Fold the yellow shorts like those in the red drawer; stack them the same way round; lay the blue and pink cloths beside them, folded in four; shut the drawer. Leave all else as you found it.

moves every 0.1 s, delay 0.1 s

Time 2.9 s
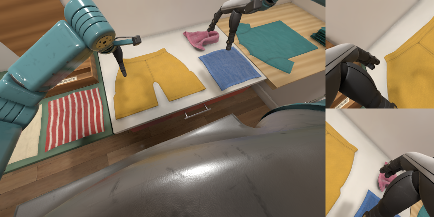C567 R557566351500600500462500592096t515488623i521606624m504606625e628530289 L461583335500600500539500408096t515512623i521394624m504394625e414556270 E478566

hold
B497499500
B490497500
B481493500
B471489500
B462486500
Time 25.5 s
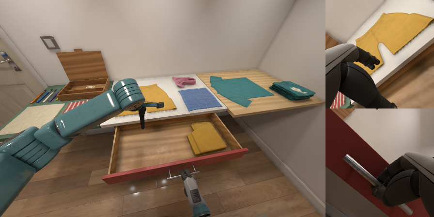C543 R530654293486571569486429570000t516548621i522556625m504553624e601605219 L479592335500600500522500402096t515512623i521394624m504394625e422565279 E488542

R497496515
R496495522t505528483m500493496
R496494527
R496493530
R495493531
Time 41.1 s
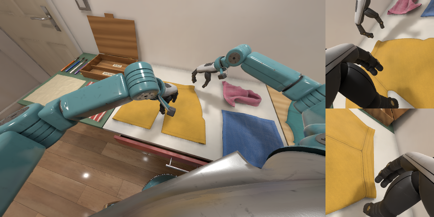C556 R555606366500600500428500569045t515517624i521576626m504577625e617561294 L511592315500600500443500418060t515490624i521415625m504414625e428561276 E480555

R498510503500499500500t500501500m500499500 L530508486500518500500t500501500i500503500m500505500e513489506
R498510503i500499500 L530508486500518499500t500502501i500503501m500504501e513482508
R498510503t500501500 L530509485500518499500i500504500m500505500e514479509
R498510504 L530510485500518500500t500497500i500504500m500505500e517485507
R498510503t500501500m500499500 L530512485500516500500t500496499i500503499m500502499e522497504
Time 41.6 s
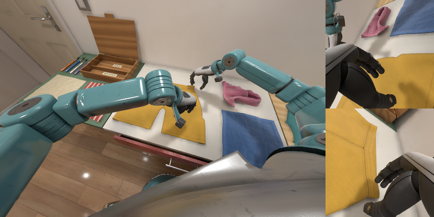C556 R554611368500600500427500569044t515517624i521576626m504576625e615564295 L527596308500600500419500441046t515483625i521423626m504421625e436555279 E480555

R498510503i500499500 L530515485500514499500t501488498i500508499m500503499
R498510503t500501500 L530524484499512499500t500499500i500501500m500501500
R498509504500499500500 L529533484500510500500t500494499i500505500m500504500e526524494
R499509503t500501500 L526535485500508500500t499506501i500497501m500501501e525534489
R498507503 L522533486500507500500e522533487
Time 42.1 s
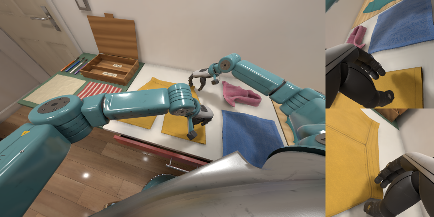C556 R553616369500600500427500568042t515518624i521575626m504575625e613567296 L542607300500600500407500462034t516476624i521429625m504425625e448559279 E480555

R498506502 L517526489500505500500i500496500e517526487
L512518493501504500500t500502500e513520489
R500502500 L506510496e506513493
hold
L500500500
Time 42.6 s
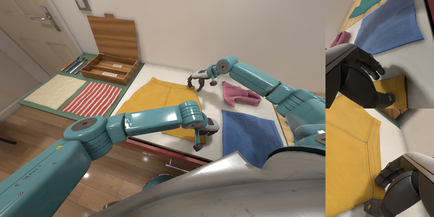C556 R552619370500600500427500568041t515519625i521575626m504575625e611568297 L550619295500600500404500471040t515481624i521426625m504426625e457572274 E480555

hold
hold
R500501500 L500501500
R500503500 L500503500
R500506500 L500506500
R500507500 L500506500
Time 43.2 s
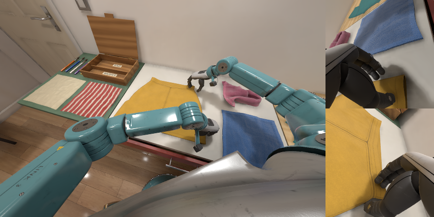C556 R552620370500600500427500568041t515519625i521575626m504575625e611568296 L550620295500600500404500470040t515481624i521426625m504426625e457572273 E480555

R500506500 L500506500
R500506500 L500506500
R500506500 L500506500
R500506500 L500506500
R500506500 L500506500
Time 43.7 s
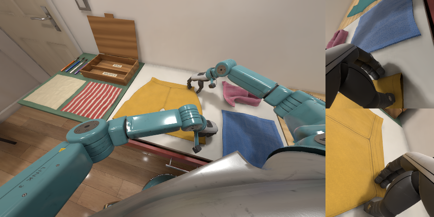C556 R552623371499600500427499568041t515519625i521574626m504575625e611570296 L551623295500600501404500470040t515481624i521426625m504426625e457573273 E480555

R500507500i501500499 L500507500499500500500
hold
Ri501501500 L499506501
R501506499i500502501 Lm500499500
Lt502499501
Rm500502501 Lm500498500
hold
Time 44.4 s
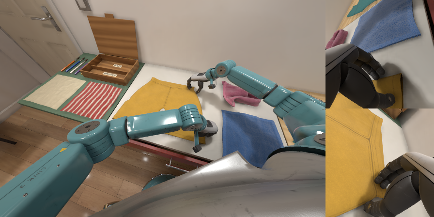C556 R552623371499600501427498568040t515519624i521573625m504573625e611570296 L551623295500600500404500470041t514481624i521426625m504426625e458574273 E480555

Ri501503500
Lt502499500
Rt500503500i500499501m500499501 Lt501497500i500502500m500502500
R500506500t500508499i500496500m500499500 L498505500t501494499i500503500m500501500
R500505500t501519496i500489498m500495499 L498504500t502483496i500510498m500505499
R500505500t503530490i499480494m500490497 L498503500t503470491i499518495m500509497
R500504500t503532487i499477493m500488497 L498503500t504463486i499523493m500513497
R500503500t503523490i499481494m500490498 Lt503472488i499518494m500512497
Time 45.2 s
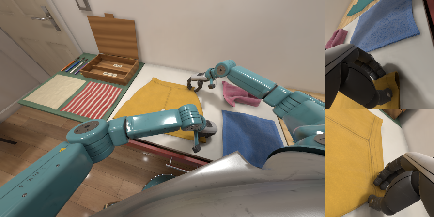C556 R551623371499600501427499568014t516537621i521564623m504567623e610570296 L550623295499600500404499470018t516466621i521436623m504430624e457574273 E480555

R499502501t501511496i500489497m500494500 L499501499t503482492i500514495m500509498
Rt501507498m500496500 L499502499t503484493m500506499
R499503501t499482508i501508504m500505504 L498503500t503484493i500516494m500505499
R499504501t499486507i500507503 L498503500i499516494m500505499
Rt499488505i500506503m500503503 L498504499t503484493i499518494m500507499
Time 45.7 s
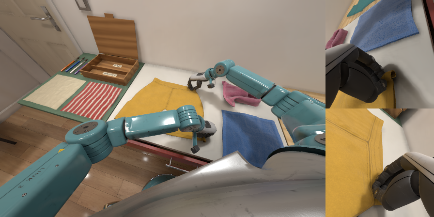C556 R551623372499600500427499568000t516546619i521556623m504558622e609570297 L549624295500600500404500470000t516453618i521440623m504441622e456574272 E480555

R499505501t500498501i500504501 L497504499
Rt501508498i500497499m500499500 Lt503481490i498520492m501508497
R498505501t502519492i500490496m500496498 L497504500t504478489i497522491m501509497
Rt503528486i499483493m500492497 L496504500t504477488
R499504501t503526485i499483492m500492496 Lt505477487i499523489m500509496
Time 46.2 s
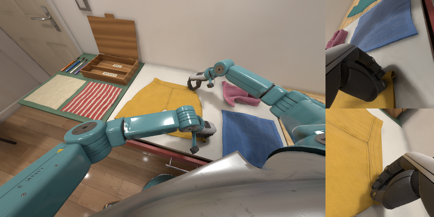C556 R550623372499600500427499568000t516546621i521555623m505557623e609571298 L549623294501600500404501471000t515453619i521441624m504443623e455574273 E480555

R499503501m500494498 L497505499t504475486i496524489m500511495
Ri500482492m500495498 L497505500i497524489
Rt506523487 L497504501
R500504500t506524486i500481491m501494497 Lt505474485i497525488m501511495
hold
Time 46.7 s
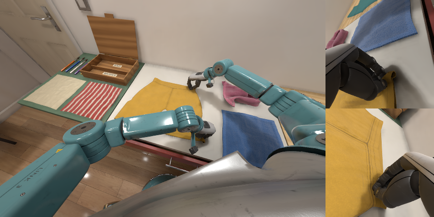C556 R550623373499600500427499568000t513549620i518555623m504553622e608571298 L548623294501600500404501470000t515453620i522442625m503443624e454574272 E480555

Rm501493497
Ri498481491
R500504499t506523486
R500500500500500500500t501490505i499504502m499503503 L500500500500500500500
Rt501493505i498501502m499500503
hold
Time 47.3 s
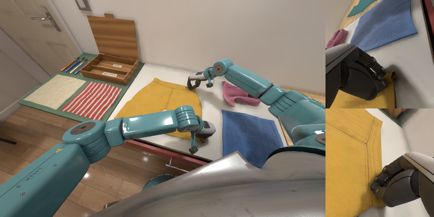C556 R550623373499600501427499568000t514549620i523554624m505553623e608571298 L548623294501600500405501470000t515453620i523442625m503444624e454574272 E480555

Rt501499502i499498501m500497501
Rt501501501i500496500m500496500
Rt501502501i500495500m500495500
R501499500i500494499m500495500
R501492500t501500500i500496499m500500499
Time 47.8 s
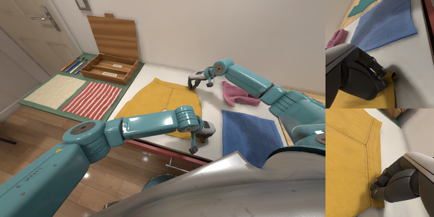C556 R550623373499600501427499568000t514545625i521553626m504551626e608571298 L548623294501600500404501470000t515453620i523442625m503444624e454574272 E480555

R501491500500498500500t501490499i500504499m500508499
R500493501501496501500t501487499i500511499m500514500
R501498501501494501500t501484499i500515500m501515500
R502499501501494501500t500482500i499518500m501516500
R503500500500494502500t500485500i499514500m500513500
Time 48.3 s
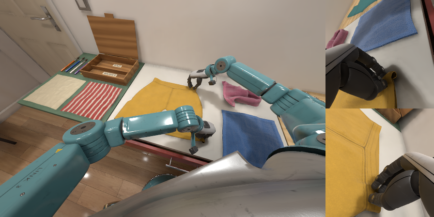C556 R550620373498600502423498564014t515533624i522562625m504563626e609570298 L548623294501600500404501470000t516453620i523442625m503444624e454574272 E480555

R503500500500494502500
R503500500501494501500m500504500
R503500500501494501500
R504500500501494501500
R504500500501494501500
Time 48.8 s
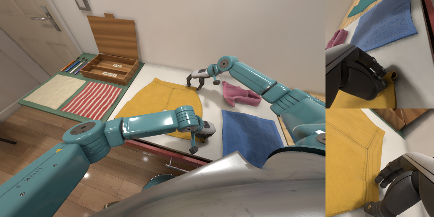C556 R552619373496600502417495555042t515518624i521575625m504576626e609570298 L548623294501600500404501470000t516453620i523442625m503444624e454574272 E480555

R504500500500494501500
R503500500500494501500
R502500501501494501500
R501500501501494501500
R501504501501496501500
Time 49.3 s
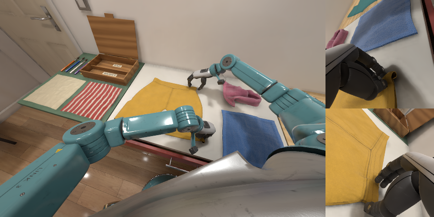C556 R553619373493600503411493546043t515518624i521576625m504576626e608570299 L548623294501600500404501470000t516453620i523442625m503444624e454574272 E480555

R501509500500498501500
R501509499500499500500
R500505499
hold
hold
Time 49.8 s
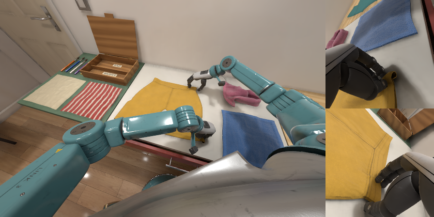C556 R554622373492600503410492542043t515518624i521576625m504576626e607571299 L548623294501600500404501470000t516453620i523442625m503444624e454574272 E480555

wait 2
R500502500
R500504501
R499505501
R499506500
L500501501
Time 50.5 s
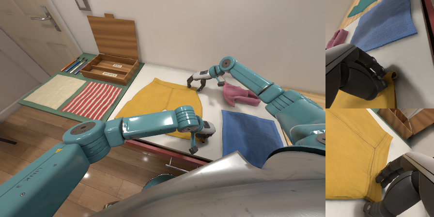C556 R553623374492600504410492542044t515517624i521576625m504576626e606572299 L548623294501600500404501470000t516453620i523442625m503444624e454574272 E480555

Rt500502500
R500505500
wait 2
Rt500504500i500497500m500497500
Rt500506499i500496499m500498499
R500504500t501515497i500491498m500495498
Rt502525495i500486497m500492498
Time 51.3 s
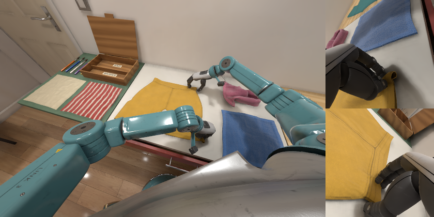C556 R553623374493600503409492542039t515519624i521572625m504573625e606572299 L548623294501600500404501470000t516453620i523442625m503444624e454574272 E480555

R499503500
Rt500507499i500495500m500496500
R500502500t499496502i500500501
Rt498493503i500502501m500499501
R500503500t499494502i500502501
R501504500
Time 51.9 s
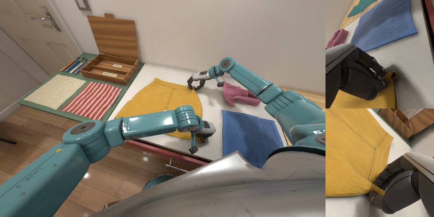C556 R553623373492600504410491542015t516535622i521562624m504566624e606572299 L548623294501600500404501470000t516453620i523442625m503444624e454574272 E480555

Rt499495502
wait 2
R500505500t499493501i500503501m500501501
Rt499490501i500505501m500503501
Rt499489502i500506501m500504501
R501504500t499489502i500506501
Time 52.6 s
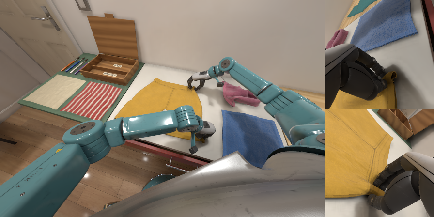C556 R553623374492600504410491542019t516532623i521565625m504567625e606572299 L548623294501600500404501470000t516453620i523442625m503444624e454574272 E480555

Rt499489502i500505500m500503500
Rt498488502i501504500m500503500
Rt498488502
Rt499495501i500501500m500501500
R501505499t500505499i500495499m500497499
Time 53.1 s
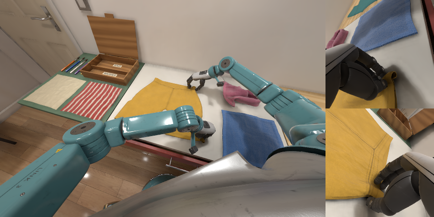C556 R553623374492600504410491542030t516527624i522571625m504572625e606572299 L548623294501600500404501470000t516453620i523442625m503444624e454574272 E480555

Rt501514496i499489498m500493498
R500505500t502522493i499485496m500491497
Rt502526490i499483495m500491497
R500502500t502522490i500484494m500491497
R500502500t501513494i500489496m500495499
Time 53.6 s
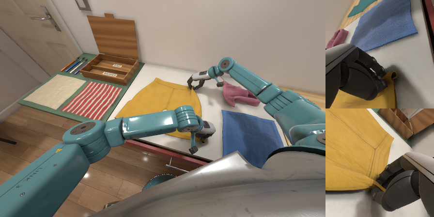C556 R553624374492600504410492542001t517545619i520560623m504562622e606572299 L548623294501600500404501470000t516453620i523442625m503444624e454574272 E480555

R499503500t500509497i500491498m500497501
Rt499505499i499493499m500499501
R500504500t499500501i500495500m500500501
Rt498499502i500497500m500500501
R500504500t499497502i500499500m500501501
R499504500t499502500i500497499m500499500
Rt500508497i500493498m500497499
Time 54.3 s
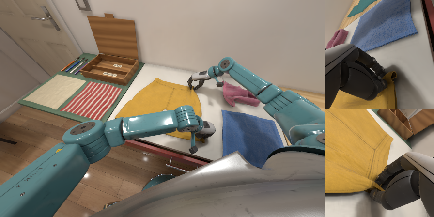C556 R552623374492600504410491542002t516542622i521559624m504559624e606572299 L548623294501600500404501470000t516453620i523442625m503444624e454574272 E480555

R499504501t501514494i499490497m500496499
Rt503524487i499483493m500492497
R499504500t503528484i499481491m500491496
Rt504529484i499480491
R499504500m501493497
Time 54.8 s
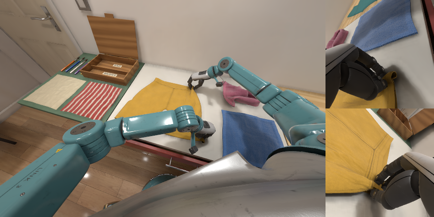C556 R552623374492600504410491542000t518543621i524557623m504555622e605572300 L548623294501600500404501470000t516453620i523442625m503444624e454574272 E480555

R499504500t503529484m501493497
Ri500478490
hold
Rt504529483m501493497
Ri497478490
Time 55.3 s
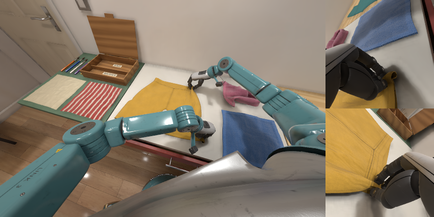C556 R552623375492600504410491542000t519544622i523557624m504553622e605572300 L548623294501600500404501470000t516453620i523442625m503444624e454574272 E480555

hold
hold
hold
R500502501t503530483 L499496501
R499500501 L497492501500501499500
R497496501i499477489 L495486502500502498500m501511495
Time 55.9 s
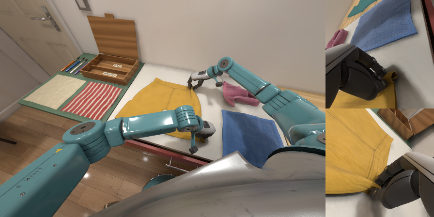C556 R551623374492600504410491542000t518544622i521557624m505552622e605572300 L548623294501600500404501470000t516453620i523442625m503444624e454574273 E480555

R495492501m500494497 L493482502500502498500
R494488502500501499500 L490478503500502498500
R494487503 L488476504500503498500t504473485
R492487503 L485475505500503498500i497525488
R491487503499500500500 L484475505500503498500e481482508
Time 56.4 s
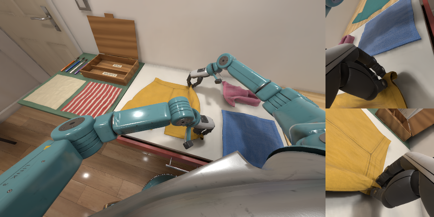C556 R549619375493600503410493543000t517545622i520558624m504552622e604571301 L544613295504600500403504474000t516453621i523442625m503444624e448571274 E480555

R490487503 L483477506500503498500t505473484i497526487m502511494e479476509
R490487503500501499500 L482477506500503498500i498527487e479478506
R489488503 L481478506500503498500e478478505
R489489504 L479479506500503497500t505472484e477479503
R487490504499500500500 L477481508499503497500m500512494
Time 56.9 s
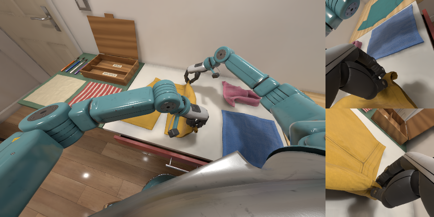C556 R544612376494600503410493543000t517545622i520558624m504552622e602569304 L535600298508600500402508480000t516453621i523442626m505444625e438561278 E480555

R487490504 L476481508499503498500
R487491504500501499500 L476483508500503498500
R486491505 L475484508500503498500
R485491505 L474486508500503498500t505471483
R485493505499501500500 L473487508500503498500
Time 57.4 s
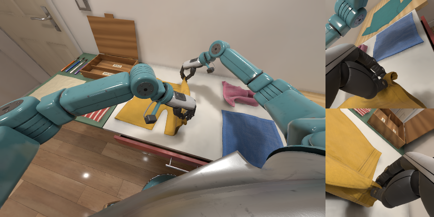C556 R537607379495600502410494544000t517545622i520558624m504552622e597568308 L523591302513599500402513485000t515453621i522442626m503444625e426556276 E480555

R485494505 L472489509500503498500
R485495505500501499500 L471491509500503498500m502513494
R484495505 L471492509500502497500
R484496505 L471494509500503497500i497527486
R484497505 L471496510500503498500
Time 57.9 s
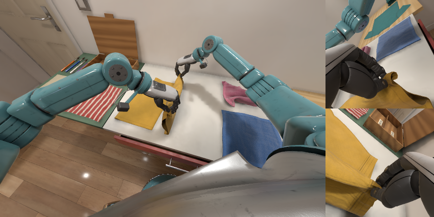C556 R529604381496600502411496545000t517545622i520558624m504552622e591567312 L508585306517599499402517490000t516453621i523442626m505444625e415556272 E480555

R484499505500501499500 L471498510500503498500m499513493
R484499505 L471499509500503498500
R483500505 L470501509500503498500i497528486
R483501505500500500500 L470503510500503498500
R484502505 L471505510500503498500
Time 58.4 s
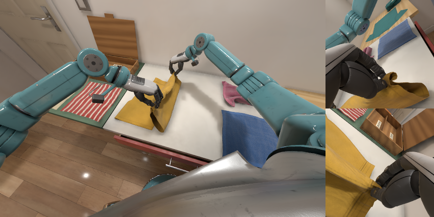C556 R521603384497600502411496546000t517545622i520558624m504552622e583567315 L493584311521598499402521495000t515453621i521442626m503445625e408558267 E480555

R484503505500501499500 L472507509500503498500
R485504505 L472508508500503498500
R485505504 L472510508500502498500
R485505505 L473512509500502498500
R486506505499501499500 L475513508500503498500
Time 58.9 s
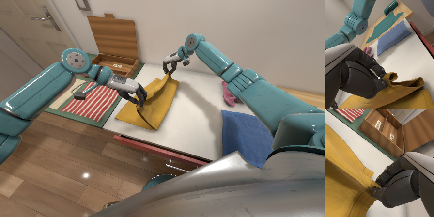C556 R513605386498600501412497547000t517545622i520558624m504552622e575566317 L478588316525597498403525500000t515453621i522443626m503445625e404561263 E480555

R487507504 L475515508500503498500
R487508504 L476517507500503498500
R487509504 L477517507500503498500
R488510504 L479518507500503498500
R489510503500501499500 L480520507500503498500
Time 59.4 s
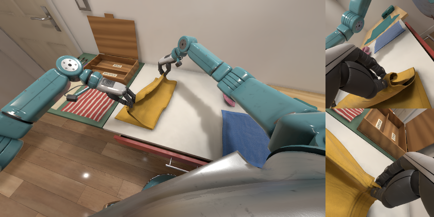C556 R505609388499600500412499548000t517545622i520558624m504552622e566565319 L465596320530595496405530505000t515453621i522443626m503445625e404564261 E480555

R490510503 L481522506500503498500
R490511503 L482522505500503498500
R491512503 L484523505501503498500
R492512503500501499500 L485523505501502498500
R493511502 L487522504500502498500
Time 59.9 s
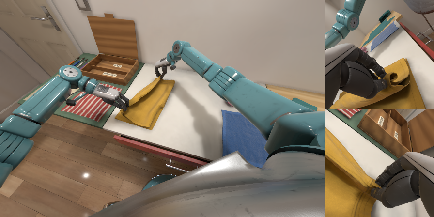C556 R500615390499600500412499548000t517545622i520558624m504552622e559565319 L456607323534594495407534511000t515453621i522443626m503445625e407567262 E480555

R494510501 L489520503500502499500
R496509501 L492518503500502499500
R497508501 L494516503500502499500
R498506502 L495513502500502499500
R498505501 L496509501e507496507
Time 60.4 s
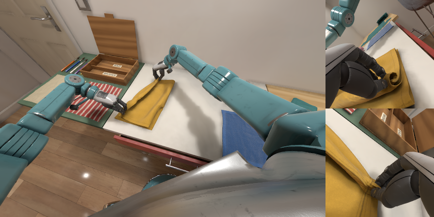C556 R497620390500600500413500549000t517545622i520558624m504552622e553565319 L451617324537593494408537514000t515453621i522443626m503445625e414568266 E480555

L498505501e502496504
hold
hold
hold
hold
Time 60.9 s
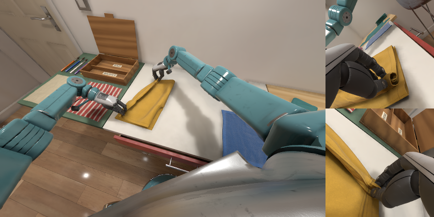C556 R497621391500600500413500549000t517545622i520558624m504552622e552564319 L450620325537593493409537515000t515453621i522443626m503445625e416567268 E480555

hold
R500500500500501501500t502526486i500479491m500496498 L499499500500499500500t504475486i497524489m502510495
R499499500501501502500t500508495i501491496m500504501 L498499500500497501500t502493496i498510495m502500498
R498499501502501503500t499487502i502506500m500514503 L497499500500496502500t500514502i499494499m501489500
R497500501502502504500t498479503i502511501m500517503 L497500501500497502500t500522503i499488500m501486500
R497500500502502504500t498478503i501513501m500514502 L497500501500497502500t501525503i499487500m500487500
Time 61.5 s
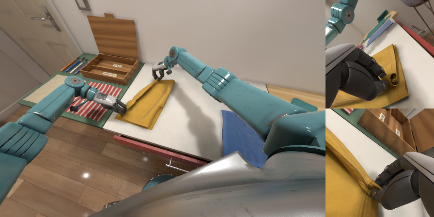C556 R496620391497600502414497550005t517540622i521560624m504561624e553566318 L449619325535593495407536512004t515459622i521441625m504439625e413568266 E480555

R498500500502501503500i500507501m500506501 L498500501500496502500t500514501i500492500m500494500
R498500501502501503500t500496500 L497500501501496502500t500504500i500498500
R497500501502501503500i500499500 L497500501501497502500
R496500501502501504500 L496500501500497502500
R496500501502501503500t500501500 L496500501500496501500
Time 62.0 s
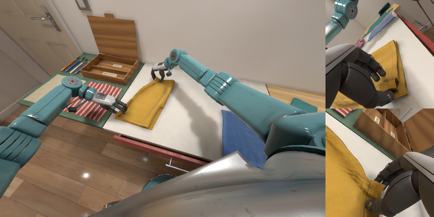C556 R495620391491599505415490552031t515523624i521570625m504570625e556569317 L447619325532595497405532506031t515476624i521430625m504430625e410568264 E480555

R498501500501501502500
L499500501
R500500500
Rt500501500
hold
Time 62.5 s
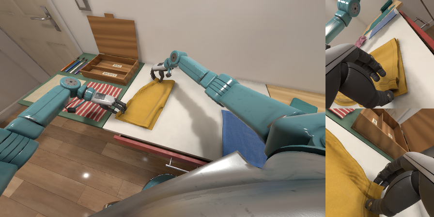C556 R494621391489599507416487553031t515524624i521569625m504570625e557570316 L446619326532595498405532503031t515476624i521430625m504430625e408568262 E480555

R497500501501501501500 L497499501500499501500
R493499502503502503500 L494499502500496503500
R490496502504503505500t500499500i500501500m500501500 L489497503500492505500
R491493502504505507500 L486494503500489506500
R496486500503507505500t500497500i500503500m500503500 L485489502500486507500
R502478498501509501500i500503500e519500500 L487483499499485507500
